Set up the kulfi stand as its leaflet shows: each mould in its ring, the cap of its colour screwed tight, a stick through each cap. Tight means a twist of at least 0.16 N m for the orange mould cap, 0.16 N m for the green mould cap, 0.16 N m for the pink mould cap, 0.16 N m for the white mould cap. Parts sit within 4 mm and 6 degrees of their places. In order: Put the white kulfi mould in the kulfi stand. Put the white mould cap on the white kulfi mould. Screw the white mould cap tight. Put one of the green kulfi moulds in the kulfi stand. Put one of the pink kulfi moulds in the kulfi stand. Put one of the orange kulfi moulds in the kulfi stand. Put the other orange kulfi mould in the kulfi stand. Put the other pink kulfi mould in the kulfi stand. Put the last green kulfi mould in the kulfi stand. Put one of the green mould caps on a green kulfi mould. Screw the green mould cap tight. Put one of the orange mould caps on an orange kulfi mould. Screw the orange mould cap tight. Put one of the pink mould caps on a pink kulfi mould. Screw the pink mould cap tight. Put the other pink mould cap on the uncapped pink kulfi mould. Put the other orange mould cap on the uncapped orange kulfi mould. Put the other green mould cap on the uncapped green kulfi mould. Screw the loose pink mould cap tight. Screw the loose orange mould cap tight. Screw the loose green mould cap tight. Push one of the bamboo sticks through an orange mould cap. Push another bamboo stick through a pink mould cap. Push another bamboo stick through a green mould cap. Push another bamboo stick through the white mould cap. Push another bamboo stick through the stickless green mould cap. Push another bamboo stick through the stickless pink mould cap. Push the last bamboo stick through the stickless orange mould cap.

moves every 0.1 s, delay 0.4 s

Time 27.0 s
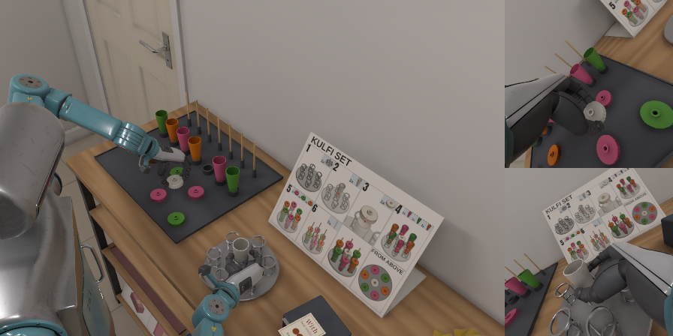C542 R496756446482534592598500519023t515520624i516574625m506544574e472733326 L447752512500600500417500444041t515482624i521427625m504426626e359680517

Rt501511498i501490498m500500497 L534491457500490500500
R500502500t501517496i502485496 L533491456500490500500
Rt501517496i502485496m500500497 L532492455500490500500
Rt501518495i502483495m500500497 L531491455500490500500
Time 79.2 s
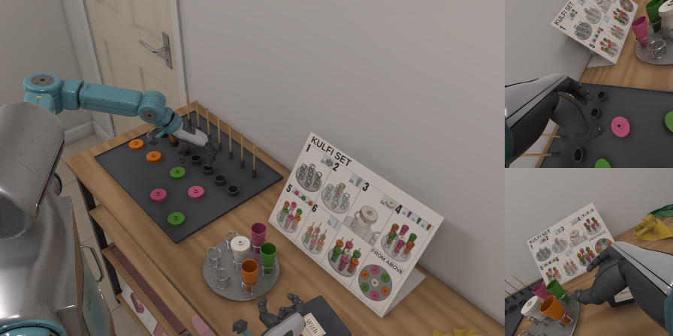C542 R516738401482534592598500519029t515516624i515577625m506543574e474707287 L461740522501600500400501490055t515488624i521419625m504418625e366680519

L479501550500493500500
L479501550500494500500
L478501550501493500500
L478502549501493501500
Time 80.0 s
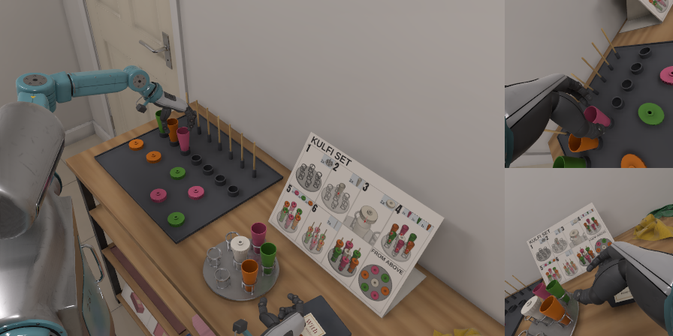C542 R516738401482534592598500519029t515516624i515577625m506543574e474707287 L442741565501600500404501471055t515488624i521419625m504418625e362680518

L497500508501499500500
L499500503
hold
hold
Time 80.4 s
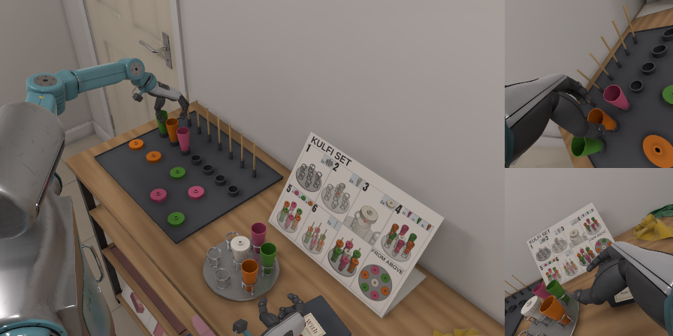C542 R516738401482534592598500519029t515516624i515577625m506543574e474707287 L436741579500600500406500465055t515488624i521419625m504418625e367681519

L500504500
L499509501t500497500i500503500m500503500
L499514501t500496500i500502500m500501500
L500516501t500497500m500502500
L501513500t500496500i500502500m500501500
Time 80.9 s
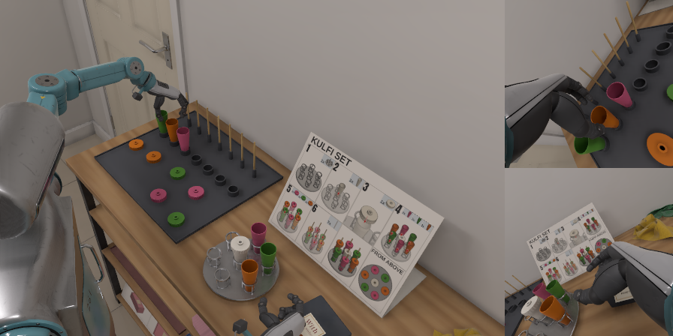C542 R516738401482534592598500519029t515516624i515577625m506543574e474707287 L435741580500600500407501464055t515488624i521419625m504418625e368681519

L500509500t500499500i500501500
Lt500501500
L500502500t500501500
Lt500501500
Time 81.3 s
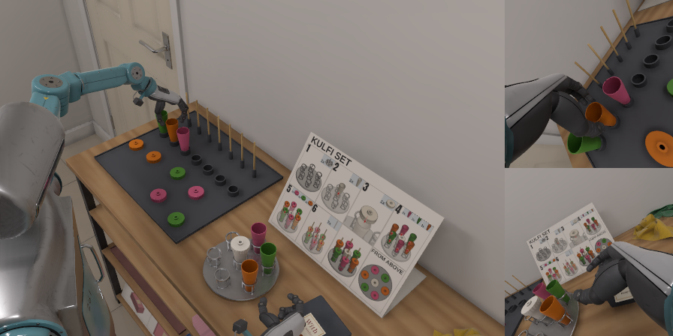C542 R516738401482534592598500519029t515516624i515577625m506543574e474707287 L435747581500600500407500464050t515485625i521420625m504420625e369682519

Lt500495500i500505500m500505500
hold
Lt500495500i500505500m500505500
Lt500496500i500505500m500505500
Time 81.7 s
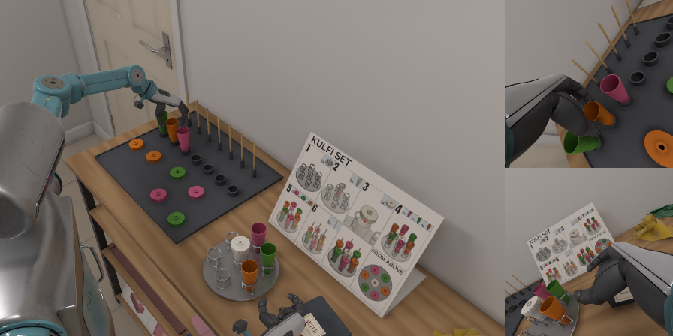C542 R516738401482534592598500519029t515516624i515577625m506543574e474707287 L435749581500600500407501464049t515485625i521421625m504421625e370682519

Lt500496500i500505500m500505500
Lt500501500i500501500m500505500
Lt500498499i500502499m500501499
Lt501492498i500505499m500501499
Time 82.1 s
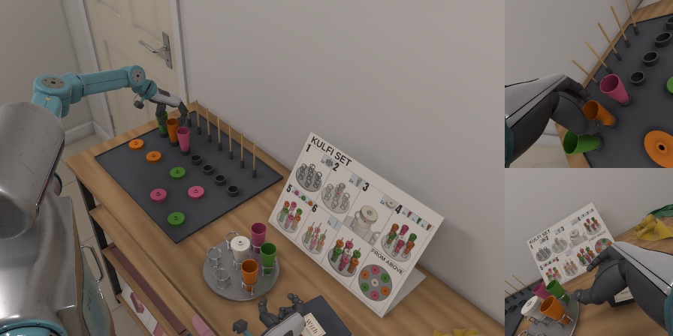C542 R516738401482534592598500519029t515516624i515577625m506543574e474707287 L435749581500600500407500464039t515480625i521426625m504426625e370683520

Lt501486498i500507499m500502499
Lt501489498i500506499
hold
L500497500i499507498
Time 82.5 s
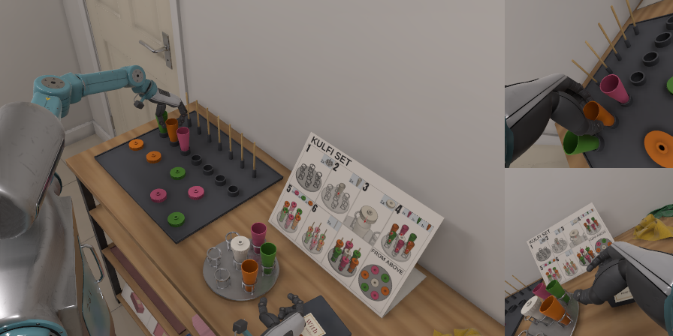C542 R516738401482534592598500519029t515516624i515577625m506543574e474707287 L435749581500600500407501464038t515481624i521429625m504429625e370683519

L499492500m500504499
L500483500
L500473500t500490498i500507499
L501464499t500489498
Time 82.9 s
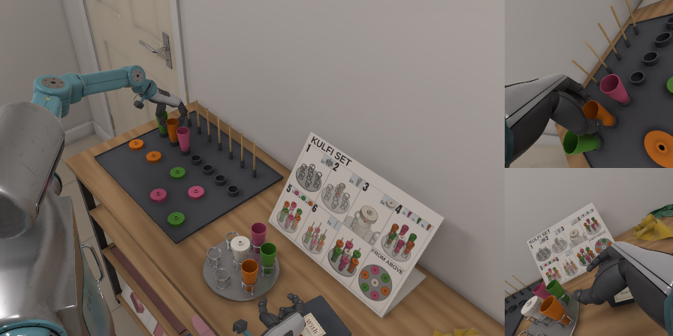C542 R516738401482534592598500519029t515516624i515577625m506543574e474707287 L435749581500600500407500464035t515479624i521429625m504428625e370683519

L500458500
L501457497
L504462491i499508498
L508473482t501488498
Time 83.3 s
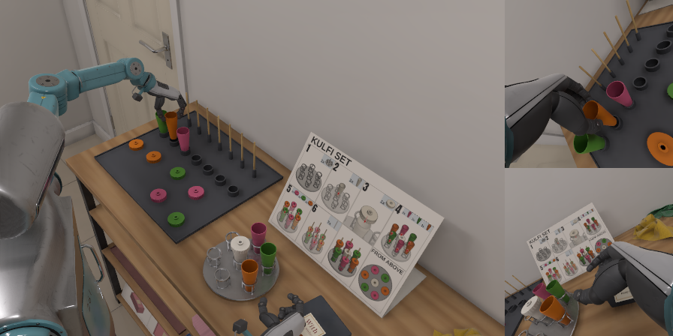C542 R516738401482534592598500519029t515516624i515577625m506543574e474707287 L435740581500600500407501464035t515479624i521429625m504429625e368681519

L513484472
L517494463t501487498m500504499
L521501456499499500500
L523506451
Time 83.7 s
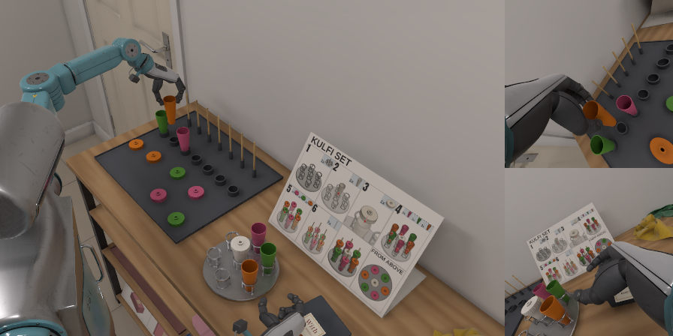C542 R516738401482534592598500519029t515516624i515577625m506543574e474707287 L436723578501600501407501464035t515479624i521429625m504429625e366679519

L523507450
L523507450500500500500
L523507451
L523507450
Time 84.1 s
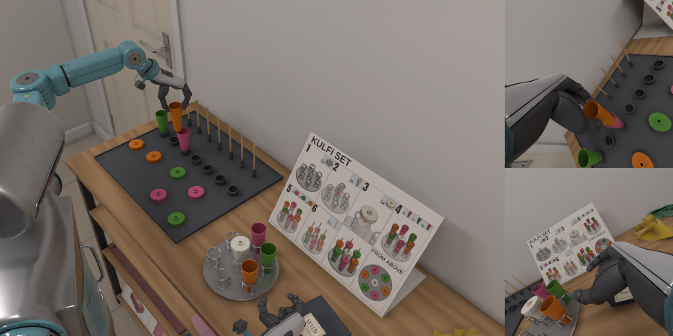C542 R516738401482534592598500519029t515516624i515577625m506543574e474707287 L444721562500600500407500463035t515479624i521429625m504429625e360678517

L523507450
L523507450499499500500
L523507451
L523507451
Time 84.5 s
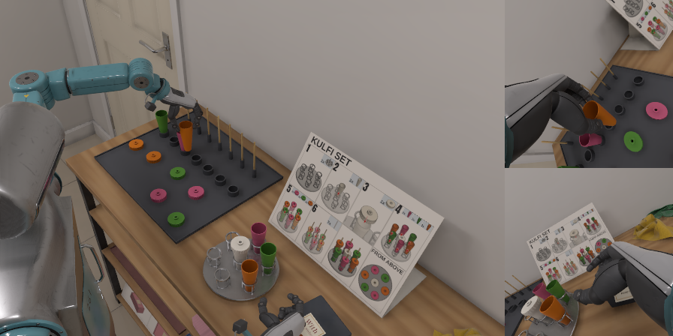C542 R516738401482534592598500519029t515516624i515577625m506543574e474707287 L454724540500600501407500463035t515479624i521429625m504429625e360677517

L523507451e531504506
L523507450
L523506451
L523508450
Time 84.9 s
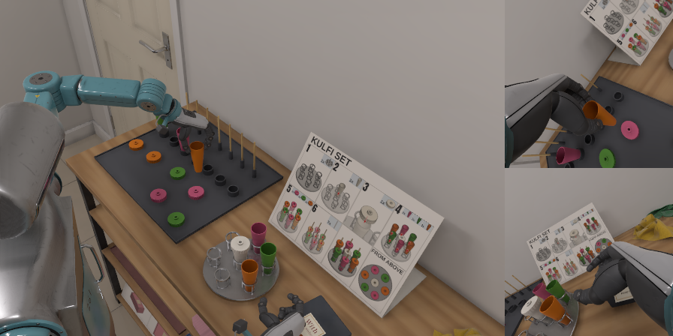C542 R516738401482534592598500519029t515516624i515577625m506543574e474707287 L464727519500600500408500462035t515479624i521429625m504429625e367679519

L523507451
L523506450500499500500
L523507450e552506488
L521507453e549503485
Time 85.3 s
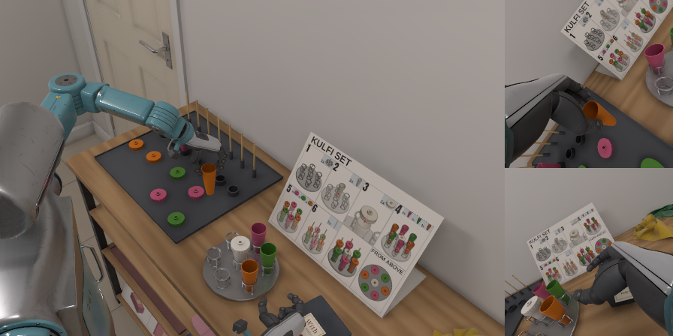C542 R516738401482534592598500519029t515516624i515577625m506543574e474707287 L474730498500600500408500462035t515479624i521429625m504429625e382681521

L519505459e542504484
L515504468
L510503479
L505502488
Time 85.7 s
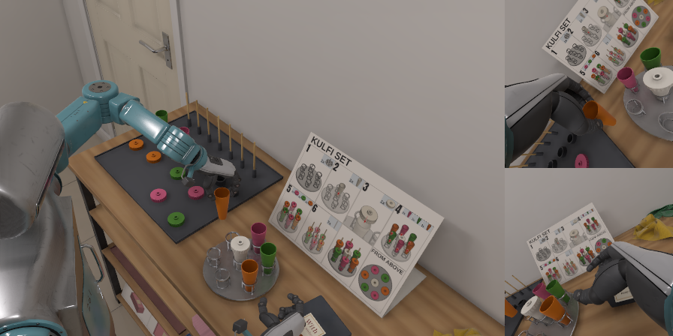C542 R516738401482534592598500519029t515516624i515577625m506543574e474707287 L484733477500600500408500461035t515479624i521429625m504429625e403685517

hold
hold
hold
L500502500
